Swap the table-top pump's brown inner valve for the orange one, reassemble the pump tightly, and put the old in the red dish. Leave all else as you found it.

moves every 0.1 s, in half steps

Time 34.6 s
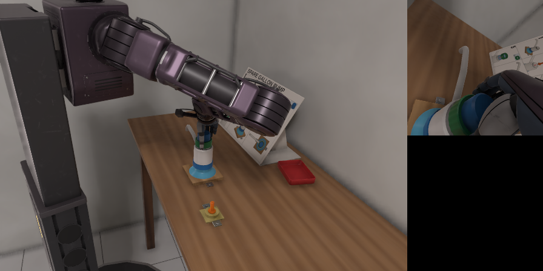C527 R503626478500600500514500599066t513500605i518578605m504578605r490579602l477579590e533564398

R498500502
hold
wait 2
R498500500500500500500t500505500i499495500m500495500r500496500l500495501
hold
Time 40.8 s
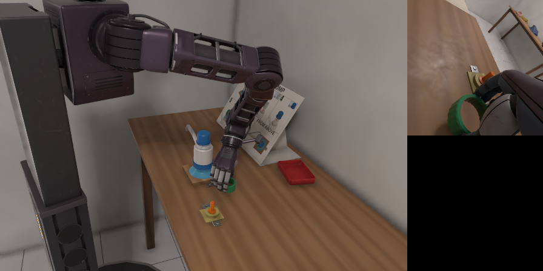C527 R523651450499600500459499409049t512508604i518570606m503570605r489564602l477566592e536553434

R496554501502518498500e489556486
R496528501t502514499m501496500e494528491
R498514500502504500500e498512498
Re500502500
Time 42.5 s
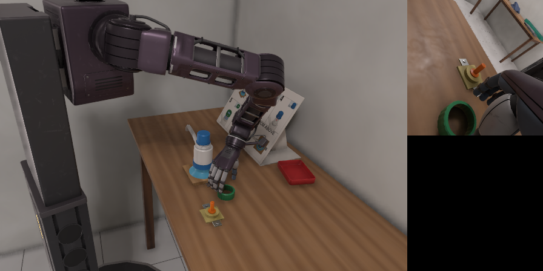C527 R523646450500600501439500421072t512497605i518581605m504582605r489581603l476581589e537554426

R488408513500538500500e515438466
R484404520500540500500
R481404525498540500500
R478404529498540500500
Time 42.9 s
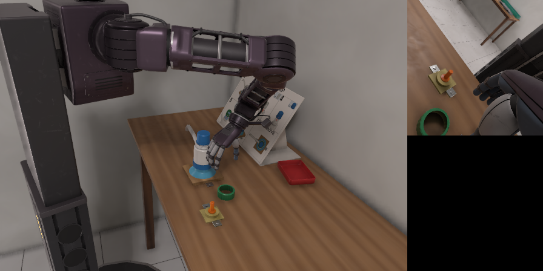C527 R520628453500600501421501439072t512497605i518581605m504582605r489582602l476581589e539543419

R473412535500540500500e504454479
R469424537500540500500
R465446545500540500500
R460466552500540502500e499484513
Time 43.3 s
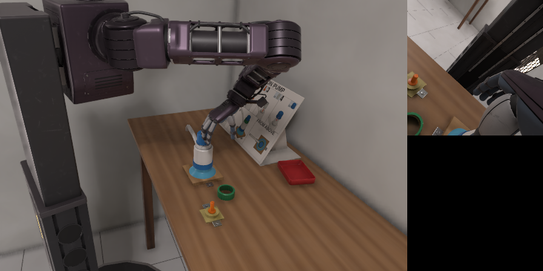C527 R515613460501600500407501463072t512497605i518581605m504582605r489582602l476582589e539535416

R454486561500540502500
R451500564500540500500
R454508559500536500500
R462510549500528500500
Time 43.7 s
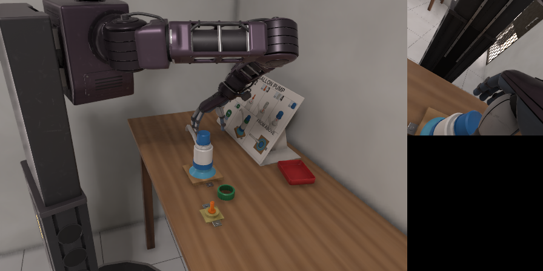C527 R507612472501600500401501488072t512497605i518581605m504582605r489582602l476582589e539535422

R471508535500520502500e497504523
R480504523502514500500
R490500512
hold
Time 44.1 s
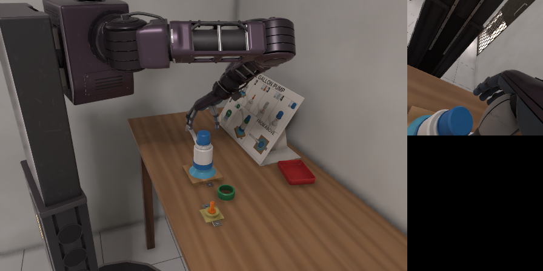C527 R503613478500600500400500499072t512497605i518581605m504582605r489582602l476582589e539535426

R496500501500500500500
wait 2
R498498500
Rl501497501
Ri500501500r501499500
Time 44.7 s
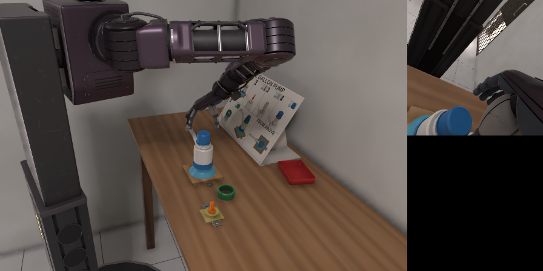C527 R503613478500600500400500499072t512497605i518581605m504582605r489582602l477581589e539535426

R498500500t500497500i501504500m500502500r501484498l501493503
Rt500495499i502506499m501505500r501463486l503473501
Rt500494499i502506499m502507500r502456465l505455483
Rt500495499m502506500r502470457l505461463
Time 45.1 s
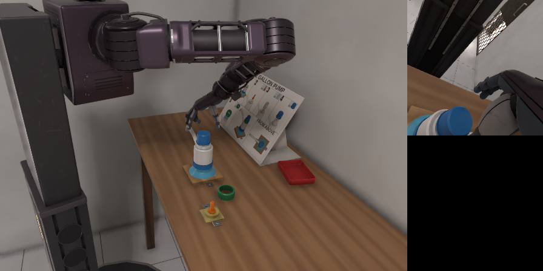C527 R503613478500600500400500499081t512492604i519587605m504586605r490545588l480552590e539535426

Rl502480463
Rl500499478
Rr500500496
Rt500505501i500495501m500494500r500500498l500501496
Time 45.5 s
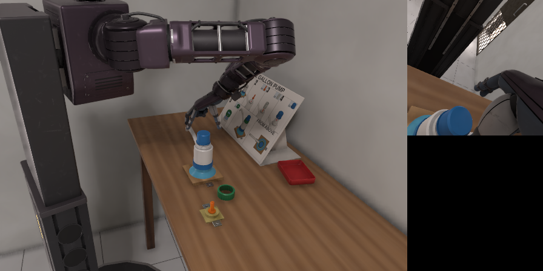C527 R503613478500600500400500499081t512489603i520589604m506589605r492534557l482533553e539535426

R498504500t500516501i500488501m500488500
R498508500i500487501m500488500
R498518500t500509500m500493500
R496524501t500505500i500498500m500497500r500500499
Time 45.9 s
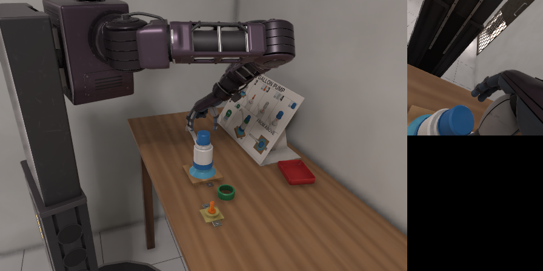C527 R503615478500600500400500499060t513504604i520576606m506577605r492534556l482533550e539537426

R496530501t500501500i500497500m500496500r499500500
R498528500t500506500i500499500m500498500r500500499
R498524500t500499500i500498500m500497500r500500501
R498516500t500499500
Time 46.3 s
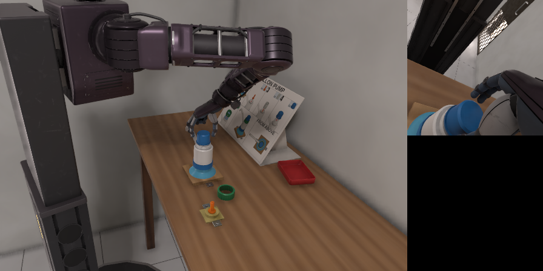C527 R503620478500600500400500499054t513508604i520574606m506574605r492534555l482533550e538540427

hold
hold
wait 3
Rt500505500i500497500m500495500
hold
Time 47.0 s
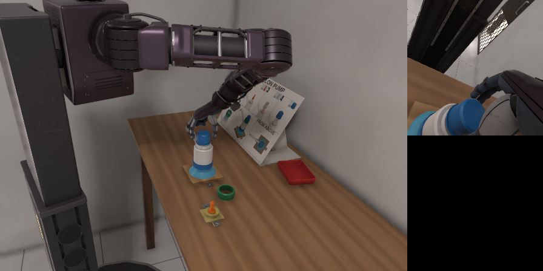C527 R503621478500600500400500499053t512506604i520573606m506572605r492534556l482533550e538541427

Rt500505500i500497500m500495500
Rt500505500i500496500m500495500
Rt500504500m500495500
Rt500504500i500496500m500495500
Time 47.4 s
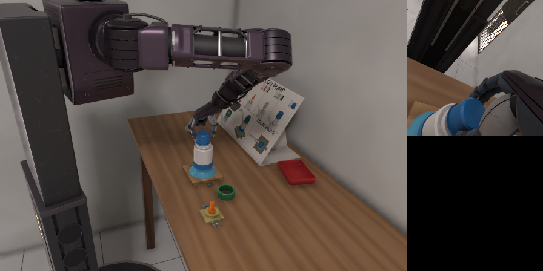C527 R503621478500600500400500499042t513512604i520568606m506565605r492534556l482533550e538541427

Rt500504500i500495500m500495500
Rt500499500i500495500m500500499
Ri500494500
Rt500502500i500499500m500498500
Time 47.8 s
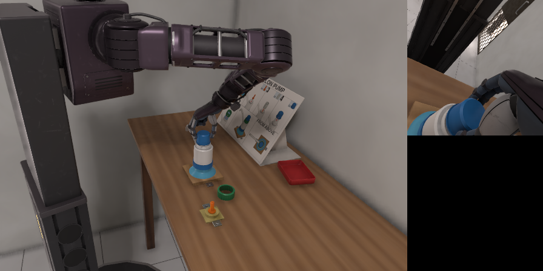C527 R503621478500600500400500499040t513511605i520563606m505564605r492534556l482533550e538541427

Rt501509499i500498499m500495499r500500498l501500499
Rt501509499i500499499m500496500l501500498
R498496500t500506499r500500497
R498488500500504500500i500497500l500500498
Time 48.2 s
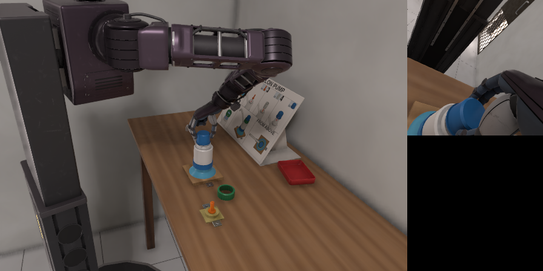C527 R503621478500600500400500499038t513513604i520564605m506563605r492534554l482533549e538541427

R498474500500510500500m500496499r500500498l500500498
R496456501500518500500t500506500r500500498
R502444500500524500500l500501498
R510438498500528500500r500501498e502452465
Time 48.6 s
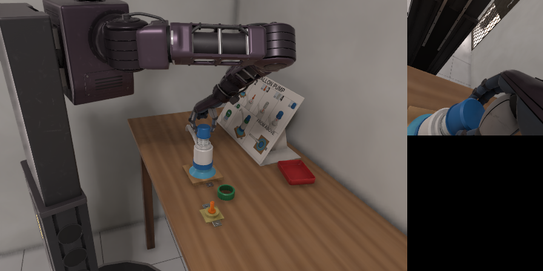C527 R503614478500600500400500509038t513513605i520563606m506563605r492534552l482533546e539537423

R528448496500532500500t500507499
R549468491500532500500
R573494488500532500500r500501499l500500499
R589520485498532500500t501507499e502534444
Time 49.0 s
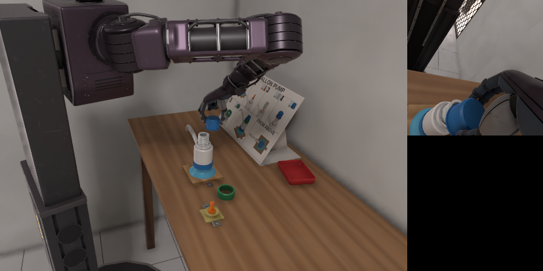C527 R512607476500600500405500530038t513513604i520563606m506563605r492535550l482534545e539532414

R591546484498534500500e501546459
R579570485500532500500t501508499i499497499m500496499r500500499e499552476
R563590488500532500500i499496499e497554488
R550602493500532498500t500508499e496562499
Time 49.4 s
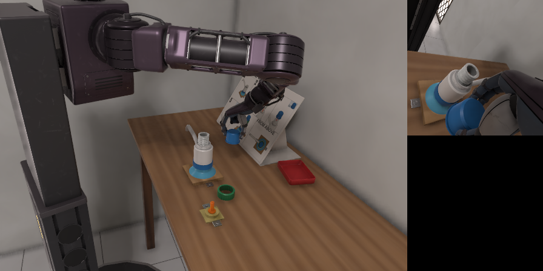C527 R528619473499600500414499550037t513513604i520563605m506563605r492535549l482534545e539542408

R536610494500532498500r500501499e493566506
R526608496502532498500e492566508
R516604499502532498500
R508596498500530498500
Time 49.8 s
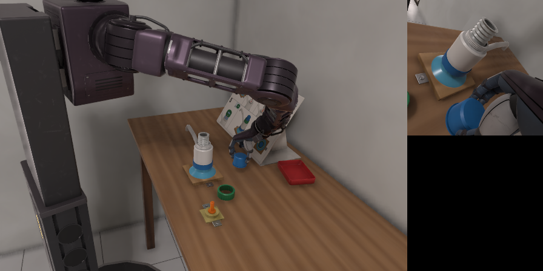C527 R535641471499600500427500568037t513513604i520563605m506563605r492536548l482534545e537555410

R502576500500524498500
R498558500500516498500
R498536502502510498500
R496518501
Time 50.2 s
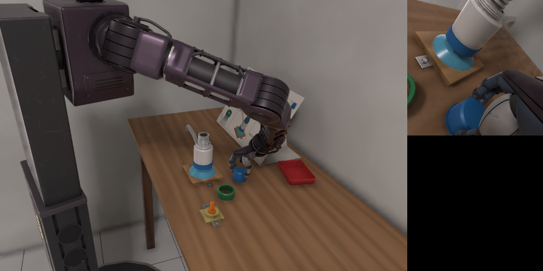C527 R535653471500600500436500577037t513513604i520563605m506563605r492536548l482534545e535564411

hold
R498500500500500500500
hold
hold
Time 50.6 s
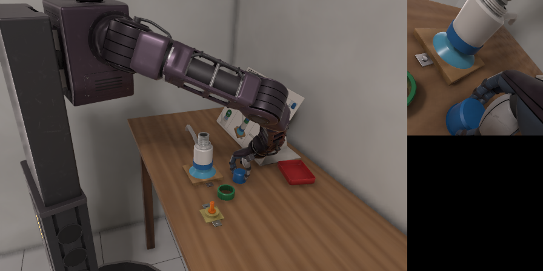C527 R535654471500600500436500577037t513513604i520563605m506563605r492536548l482534545e535564411

hold
Rt500504500i500498500m500498500
R498500500500502500500t501500500i500500501m500499500
R498500500500504500500t500498500i500502500m500502500
R498498500500504500500t500496500i500504500m500504500
R496490501t499494500i500507500m500508500r500500501l500500501
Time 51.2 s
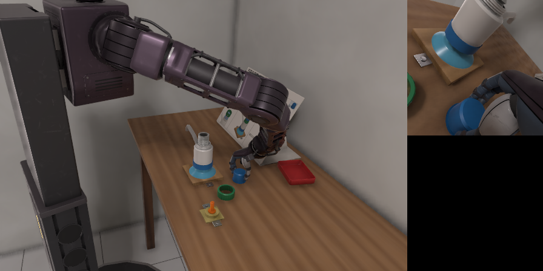C527 R535654471500600500438500578041t513511605i520565606m506565605r492536548l482534545e535564411

R498476500500502500500t499496500r500500503l501499502
R498456500i500503500r500498505l501498503
R496436501500502500500
R492414502500504500500r500500502l500499502
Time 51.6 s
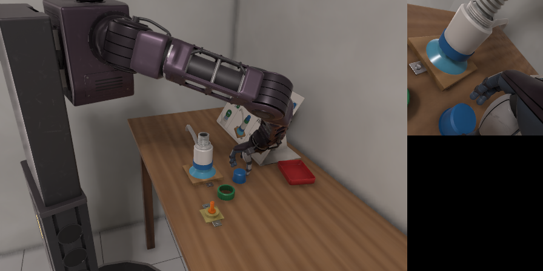C527 R535646471500600500439500579051t513507605i520571606m506571605r492534553l482532547e536559408

R486400503t500501500r500500502
R475392506500504500500l500500501
R462390506500506500500l500500501
R448398507498508500500r500500501
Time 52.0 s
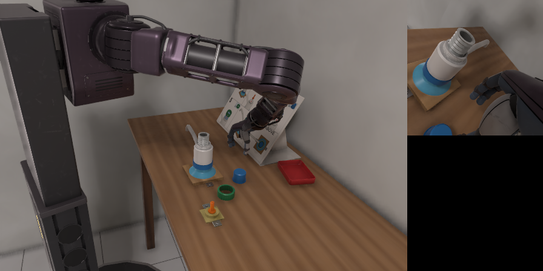C527 R531626472500600500441500581051t513508605i520571606m506571605r492534554l482532549e538545402

R437410510498508500500e502442479
R419434514498506502500l500501501e499468486
R408458518500506502500e500488502
R406486519500506500500e504502518
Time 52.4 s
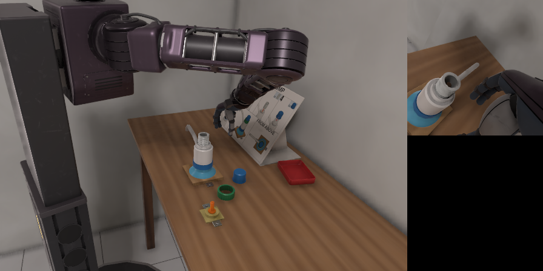C527 R517613475500600500445500583051t513508605i520571606m506571605r492534555l482533550e538536400

R412506517500508500500e506512527
R433524513500508502500
R457536509500508502500
R480542504500508500500
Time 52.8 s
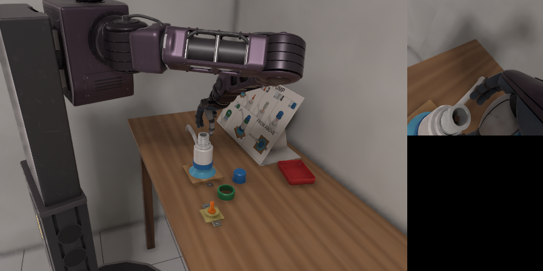C527 R504616478500600500449500586051t513508605i520571606m506571605r492534555l482533550e539540405

R492540502500506500500
R498530500500504500500
R500520500
R498510500
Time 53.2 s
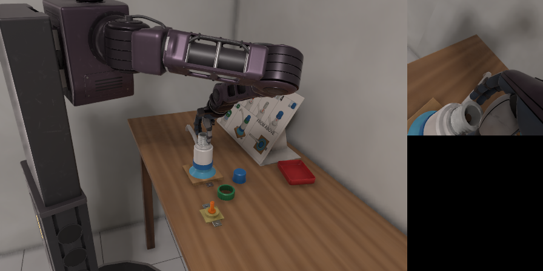C527 R503622478500600500452500588051t513508605i520571606m506571605r492534555l482533550e538545405

hold
hold
hold
Rt500505500i500496500m500495500
hold
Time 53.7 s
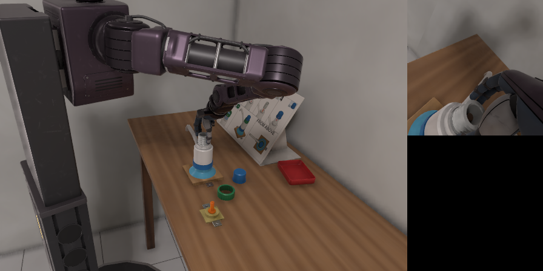C527 R503623478500600500452500588046t513510605i520569606m506569605r492534555l482533550e538546405

Ri500496500m500495500
Rt500504500i500495500m500495500
Rt500504500i500495500m500495500
Rt500504500i500494500m500495500
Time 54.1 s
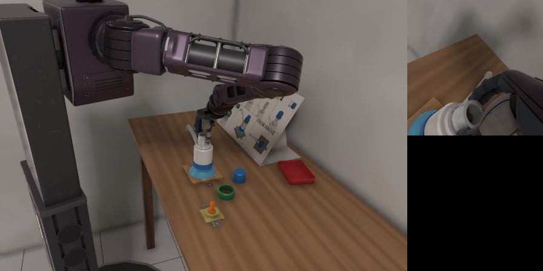C527 R503623478500600500452500588036t513515605i520563606m506563605r492534555l482533550e538546405

Rt500504500i500494500m500495500
Rt500504500i500494500m500495500
Rt500499500i500498500m500495500
Rt500503499i500497499m500499499
